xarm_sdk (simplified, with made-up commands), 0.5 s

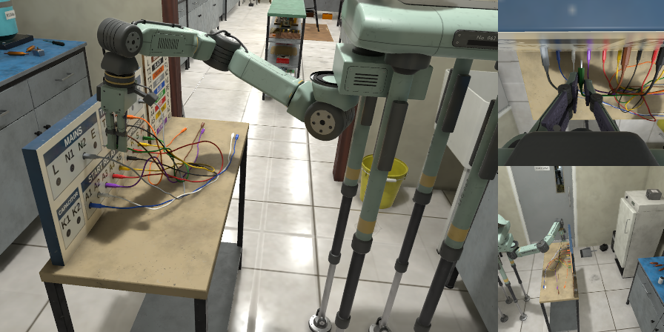R 737 203 985, 13 0 -99, -1 -100 0, 10. Base. Camera 363 1019 1410, 6 -87 -49, -99 -10 4
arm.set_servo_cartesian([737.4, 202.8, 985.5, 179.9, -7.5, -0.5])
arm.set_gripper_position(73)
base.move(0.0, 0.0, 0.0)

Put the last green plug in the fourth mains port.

arm.set_servo_cartesian([757.4, 202.4, 985.0, 180.1, -8.0, -0.4])
arm.set_gripper_position(2)
